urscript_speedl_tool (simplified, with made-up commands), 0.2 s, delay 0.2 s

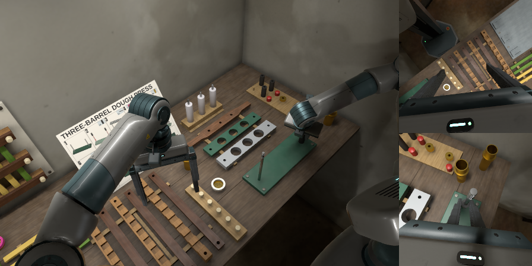R 368 936 800, 26 88 40, 84 0 -55, 23. L -119 686 403, 5 98 -19, -97 0 -26, 128. Base. Camera 997, -5 75 66, 100 6 0

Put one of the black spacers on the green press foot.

right: speedl(in_tool([0.003, 0.000, -0.007, 0.00, 0.00, 0.00]), a=5)
right: rq_move(155)
left: speedl(in_tool([-0.002, 0.000, 0.000, 0.00, 0.00, 0.00]), a=5)
left: rq_move(0)
set_base([0.000, 0.000, 0.00])
